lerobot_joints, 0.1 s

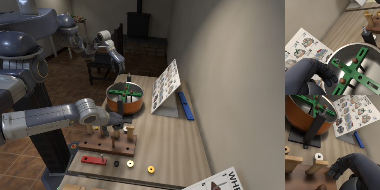R joints 91 81 -107 119 90 -45 -27, 365 -241 154, 0 0 -100, 64 77 0, 40, tips 15 19 125, 24 75 126, 7 75 126, -10 40 66, -21 39 60. L joints 78 51 -69 132 66 -92 4, 361 200 243, 0 1 -100, -82 57 0, 32, tips 15 -23 124, 24 -70 126, 6 -70 125, -10 -40 66, -21 -39 59. Torso joints 631. Base. Camera 441 -714 696, 9 81 -57, 100 -7 7
{"right_j1.pos": 90.7, "right_j2.pos": 81.0, "right_j3.pos": -107.1, "right_j4.pos": 118.8, "right_j5.pos": 89.9, "right_j6.pos": -45.2, "right_j7.pos": -27.2, "right_grip.pos": 42, "right_thumb_x.pos": 15.2, "right_thumb_y.pos": 19.4, "right_thumb_z.pos": 124.5, "right_index_x.pos": 24.1, "right_index_y.pos": 74.5, "right_index_z.pos": 125.6, "right_middle_x.pos": 6.8, "right_middle_y.pos": 74.6, "right_middle_z.pos": 125.8, "right_ring_x.pos": -9.9, "right_ring_y.pos": 40.1, "right_ring_z.pos": 66.3, "right_little_x.pos": -21.1, "right_little_y.pos": 38.7, "right_little_z.pos": 59.8, "left_j1.pos": 77.7, "left_j2.pos": 51.5, "left_j3.pos": -69.5, "left_j4.pos": 132.3, "left_j5.pos": 66.1, "left_j6.pos": -91.7, "left_j7.pos": 3.8, "left_grip.pos": 34, "left_thumb_x.pos": 15.5, "left_thumb_y.pos": -23.1, "left_thumb_z.pos": 124.5, "left_index_x.pos": 24.0, "left_index_y.pos": -70.4, "left_index_z.pos": 125.9, "left_middle_x.pos": 6.4, "left_middle_y.pos": -70.5, "left_middle_z.pos": 125.3, "left_ring_x.pos": -9.6, "left_ring_y.pos": -40.5, "left_ring_z.pos": 66.4, "left_little_x.pos": -21.2, "left_little_y.pos": -39.1, "left_little_z.pos": 59.2, "t1.pos": 630.8, "forward.pos": 0.0, "left.pos": 0.0, "turn_left.pos": 0.0}

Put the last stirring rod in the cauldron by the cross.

{"right_j1.pos": 90.3, "right_j2.pos": 79.3, "right_j3.pos": -109.1, "right_j4.pos": 117.8, "right_j5.pos": 87.7, "right_j6.pos": -44.1, "right_j7.pos": -27.4, "right_grip.pos": 31, "right_thumb_x.pos": 15.2, "right_thumb_y.pos": 24.4, "right_thumb_z.pos": 124.5, "right_index_x.pos": 24.0, "right_index_y.pos": 68.5, "right_index_z.pos": 125.6, "right_middle_x.pos": 6.8, "right_middle_y.pos": 68.6, "right_middle_z.pos": 125.8, "right_ring_x.pos": -10.0, "right_ring_y.pos": 40.2, "right_ring_z.pos": 66.3, "right_little_x.pos": -20.8, "right_little_y.pos": 38.6, "right_little_z.pos": 59.9, "left_j1.pos": 77.7, "left_j2.pos": 51.5, "left_j3.pos": -69.5, "left_j4.pos": 132.3, "left_j5.pos": 66.1, "left_j6.pos": -91.7, "left_j7.pos": 3.8, "left_grip.pos": 34, "left_thumb_x.pos": 15.5, "left_thumb_y.pos": -23.2, "left_thumb_z.pos": 124.5, "left_index_x.pos": 24.0, "left_index_y.pos": -70.4, "left_index_z.pos": 125.9, "left_middle_x.pos": 6.3, "left_middle_y.pos": -70.3, "left_middle_z.pos": 125.3, "left_ring_x.pos": -9.6, "left_ring_y.pos": -40.5, "left_ring_z.pos": 66.0, "left_little_x.pos": -21.0, "left_little_y.pos": -39.1, "left_little_z.pos": 59.2, "t1.pos": 630.7, "forward.pos": 0.1, "left.pos": 0.0, "turn_left.pos": 0.0}
